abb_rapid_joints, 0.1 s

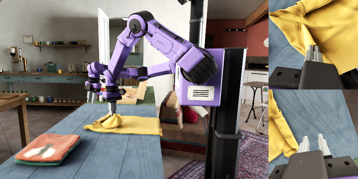R joints 72 17 117 62 -83 -114 4, 662 -115 912, 14 2 -99, 94 -33 12, 27. L joints 133 -7 31 95 -14 -50 16, 485 21 886, 0 0 -100, -70 -71 1, 4. Torso joints 733. Base. Camera 223 940 1197, 15 -97 -19, -99 -15 0
T_ROB_R: MoveAbsJ [72.3,17.0,117.3,62.1,-82.5,-113.5,4.4], vmax, fine, tool0;
T_ROB_R: g_MoveTo 26.7;
T_ROB_L: MoveAbsJ [132.8,-7.2,31.3,95.4,-14.1,-49.6,16.0], vmax, fine, tool0;
T_ROB_L: g_MoveTo 4.1;
Set_torso [733.2];
Set_base [0.0,0.0,0.0];

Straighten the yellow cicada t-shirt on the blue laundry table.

T_ROB_L: MoveAbsJ [134.7,-5.7,29.4,94.8,-10.7,-51.7,20.1], vmax, fine, tool0;
T_ROB_L: g_MoveTo 4.4;
Set_base [-0.1,0.0,0.0];
